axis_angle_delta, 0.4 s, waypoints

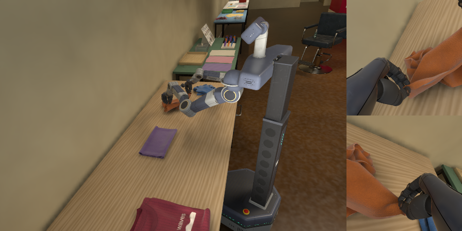R 670 -171 921, 6 -1 -100, 98 -19 6, 0, tips 16 45 122, 21 54 125, 4 55 125, -12 50 122, -27 52 109. L 700 61 922, 6 -2 -100, -93 37 -6, 0, tips 16 -41 122, 20 -56 125, 4 -55 125, -12 -51 122, -28 -53 109. Base. Camera -381 1224 1801, 57 -63 -54, -77 -63 -9

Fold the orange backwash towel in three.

right position: 1.0 0.4 7.0; rotation: -0.06 -0.67 0.74 4.4; gripper: 0.0; thumb: 0.1 1.2 -0.5; index: -0.1 -0.8 -0.3; middle: 0.0 -0.4 -0.2; ring: 0.0 0.0 0.0; little: 0.0 0.0 0.0
left position: 0.4 1.1 6.9; rotation: -0.11 -0.47 0.88 6.0; thumb: 0.1 -1.4 -0.6; index: -0.1 1.1 -0.4; middle: 0.0 0.5 -0.2; ring: 0.0 -0.1 0.0; little: 0.0 0.0 0.0
base: 0.0 0.0 0.0
